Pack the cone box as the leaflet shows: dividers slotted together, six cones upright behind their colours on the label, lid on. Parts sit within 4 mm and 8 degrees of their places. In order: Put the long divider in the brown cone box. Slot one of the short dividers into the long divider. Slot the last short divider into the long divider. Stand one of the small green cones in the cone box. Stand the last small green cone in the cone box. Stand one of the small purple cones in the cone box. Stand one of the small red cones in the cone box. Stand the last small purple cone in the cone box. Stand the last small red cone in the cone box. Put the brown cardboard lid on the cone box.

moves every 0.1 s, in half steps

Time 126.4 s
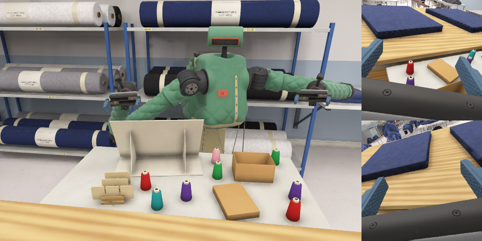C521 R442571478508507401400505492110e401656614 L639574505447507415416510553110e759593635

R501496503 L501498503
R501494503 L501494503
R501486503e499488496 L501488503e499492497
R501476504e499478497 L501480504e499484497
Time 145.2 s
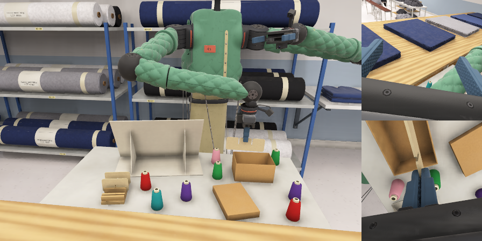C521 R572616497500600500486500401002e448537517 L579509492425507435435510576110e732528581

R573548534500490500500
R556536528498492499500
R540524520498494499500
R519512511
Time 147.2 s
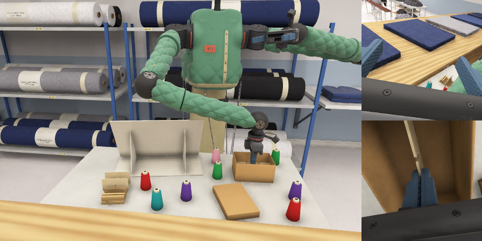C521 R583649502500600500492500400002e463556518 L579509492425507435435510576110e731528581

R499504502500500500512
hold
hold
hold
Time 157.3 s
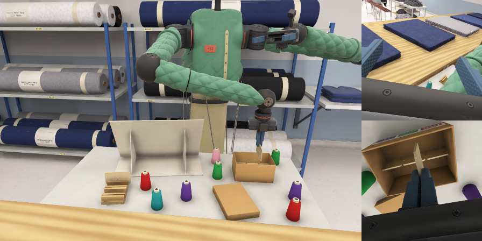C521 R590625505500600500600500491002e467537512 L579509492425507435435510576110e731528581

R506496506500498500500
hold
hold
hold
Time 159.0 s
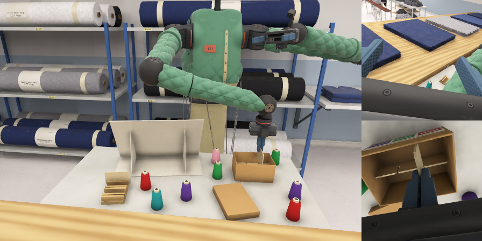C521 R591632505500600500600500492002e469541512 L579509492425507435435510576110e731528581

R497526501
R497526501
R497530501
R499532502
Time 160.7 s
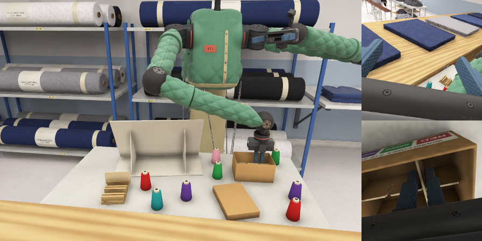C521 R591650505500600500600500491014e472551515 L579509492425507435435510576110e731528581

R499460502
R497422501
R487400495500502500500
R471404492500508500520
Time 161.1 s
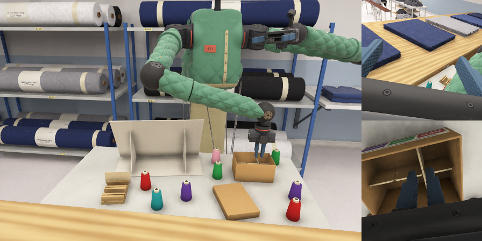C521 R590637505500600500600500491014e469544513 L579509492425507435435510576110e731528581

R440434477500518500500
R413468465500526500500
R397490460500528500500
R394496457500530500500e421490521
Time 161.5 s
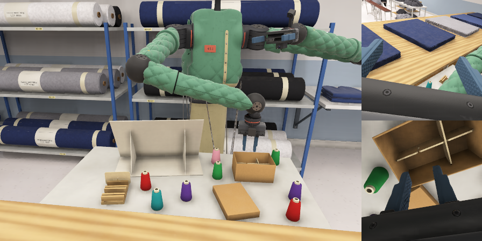C521 R574628498500600500597500474034e453538516 L579509492425507435435510576110e731528581

R397496460500530500500
R396496459500530500500
R397496462500530500500
R396496464500530500500
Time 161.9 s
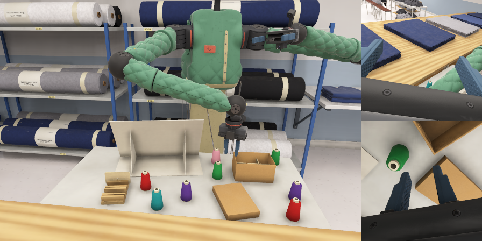C521 R552628489500600500589500454034e435536522 L579509492425507435435510576110e732528581

R393496467500532500500
R393496471500532500500
R390498475500530500500e436490537
R390498476499530502500e440494538
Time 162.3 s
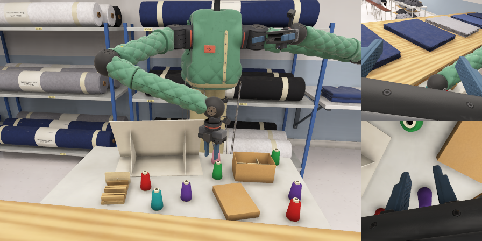C521 R529627482501600500576499434034e418534531 L579509492425507435435510576110e732528581

R390496481499532502500e441496541
R388496487500532500500e440496545
R391496492500530500500
R385496496500530500500
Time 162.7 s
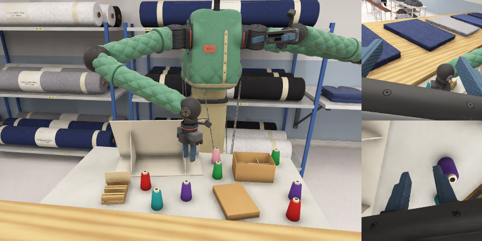C521 R505627479500600500558500419034e403532542 L579509492425507435435510576110e732528582

R390496500500530500500
R389498504500530500500
R388498506500530500500e450492553
R389496508500530500500e451492555
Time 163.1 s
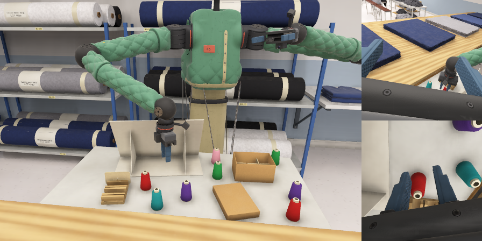C521 R482627479500600500539500408034e389530556 L579509492425507435435510576110e732528582

R391496509500530500500e456492553
R389496510500532500500
R391496509499530502500
R399496510499526502500
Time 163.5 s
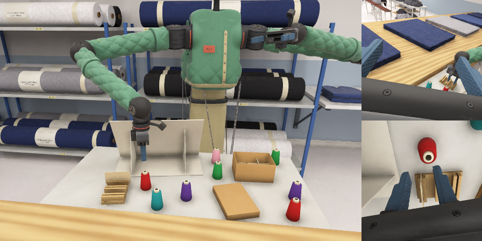C521 R458627480500600500517500401034e379528569 L578509492425507435435510576110e732528582

R421496509500522500500
R445496506500516500500
R473498503
R493498502
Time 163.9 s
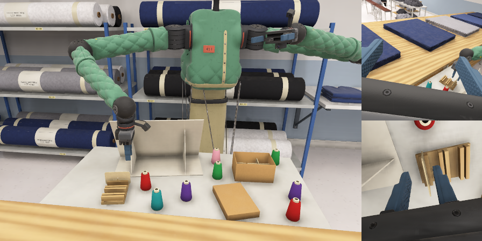C521 R445627481500600500505500400034e374527577 L578509492425507435435510576110e732528582

R501496503
hold
hold
hold
R503496503
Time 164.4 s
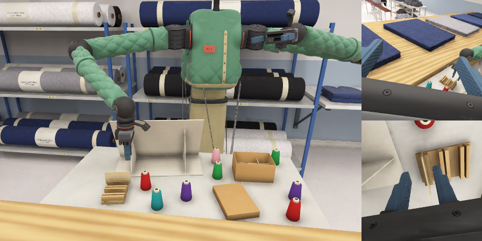C521 R445627481500600500505500400034e374527577 L578509492425507435435510576110e732528582

R504496501
R504496501
hold
hold
hold
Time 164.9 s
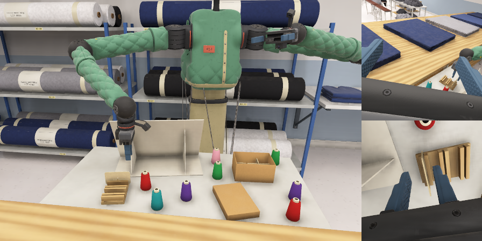C521 R446626481500600500505500400034e374527577 L578509492425507435435510576110e732528582

R485520501500502500500e509506486
R468542501e508512490
R460554501e507518492
R461554501
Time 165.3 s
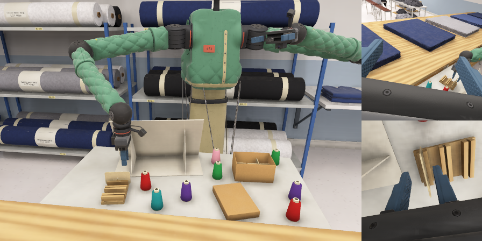C521 R440634481500600500504500400034e374528577 L578509492425507435435510576110e732528582

R472552501
R483546500
R495540502
R499532504
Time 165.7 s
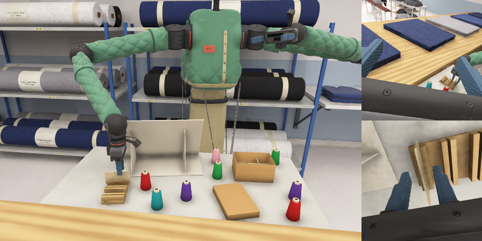C521 R435645481500600500504500400034e375532577 L578509492425507435435510576110e732528582

R501518503
hold
hold
R501496503500500500466
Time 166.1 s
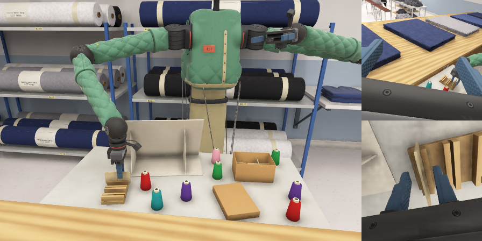C521 R435648481500600500504500400034e375533576 L578509492425507435435510576110e732528582

hold
hold
hold
hold
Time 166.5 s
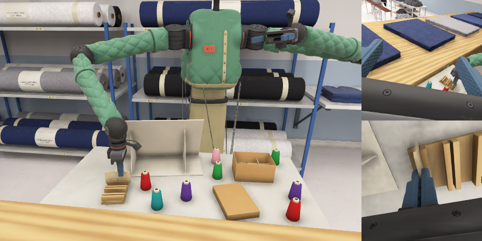C521 R436648481500600500504500400002e375533576 L578509492425507435435510576110e732528582

hold
R501460503
R502422501
R510398501500498500500e492464504
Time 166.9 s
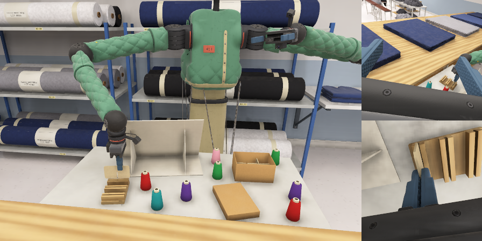C521 R435638481500600500505500400002e374531578 L578509492425507435435510576110e732528582

R525396502500494500500
R554412498502486501500
R582442497502478501500
R604468494500472500500
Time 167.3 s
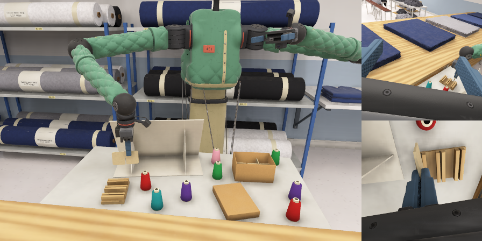C521 R449622480500600500517500401002e374525576 L578509492425507435435510576110e732528582

R610488494500470500500e546506427
R612498494500468500500
R609498496500470500500
R610500500500470500500
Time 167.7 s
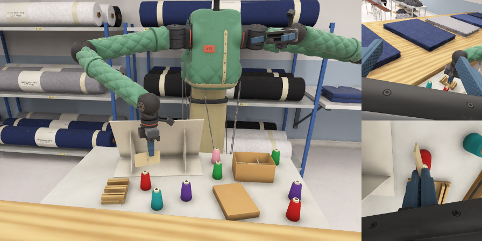C521 R472622478500600500539500408002e383527563 L578509492425507435435510576110e732528582

R610498500498468499500e562512426
R609498504498468499500e563508429
R610498506500468500500
R609500510500470500500
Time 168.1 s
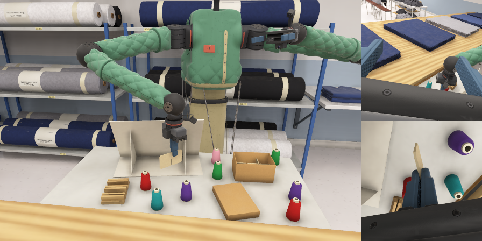C521 R496623479500600500559500420002e395528549 L579509492425507435435510576110e732528582

R609500515501470498500
R609500521501468498500
R608500525500468500500e577508438
R603500527498470499500
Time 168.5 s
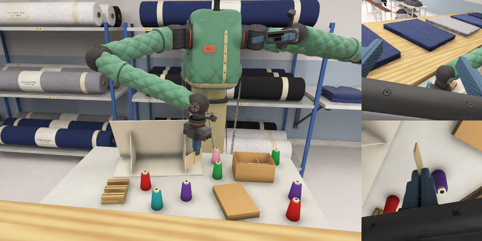C521 R519623483500600500576500435002e408531537 L579509492425507435435510576110e732528582

R603498532498468499500
R603500538500468500500
R601500539500468500500
R601500544501468498500
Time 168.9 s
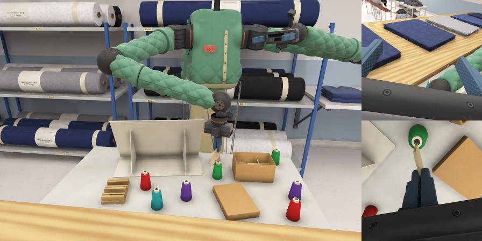C521 R541624490500600500589500455002e423533527 L579509492425507435435510576110e732528582

R599500545501470498500
R598500547500470500500e588510459
R596500546500470500500
R594498545500470500500
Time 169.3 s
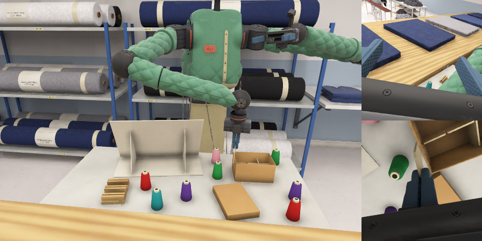C521 R563624500500600500597500477002e441534519 L579509492425507435435510576110e732528581

R587498543501472498500
R570498535501478498500
R546498525500486500500
R523498514498492499500
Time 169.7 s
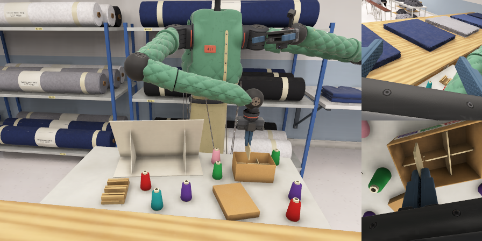C521 R577625506500600500600500491002e454536515 L579509492425507435435510576110e731528581

R505496504
hold
hold
hold
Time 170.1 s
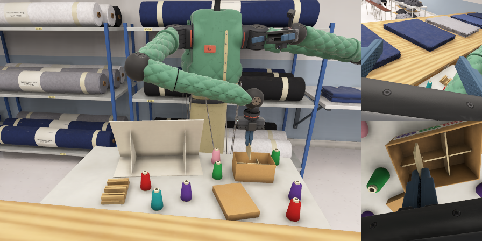C521 R577625506500600500600500491002e455536515 L579509492425507435435510576110e731528581

hold
R497498503
R495498502
hold
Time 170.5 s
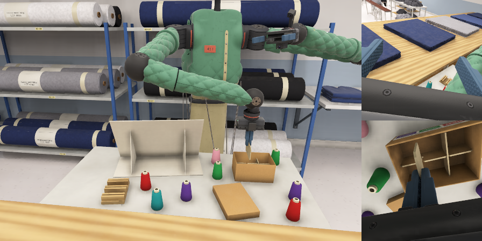C521 R577625506500600500600500491002e455536515 L579509492425507435435510576110e731528581

R497498501
hold
hold
R499508502
R499518502
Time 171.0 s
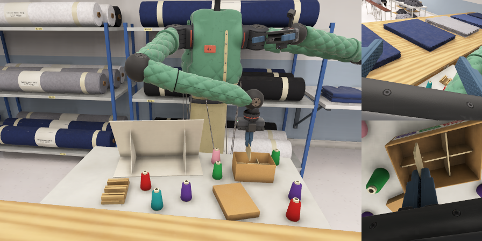C521 R577626506500600500600500491002e455537515 L579509492425507435435510576110e731528581

R499526504
R497530503
R497532503
R497530501
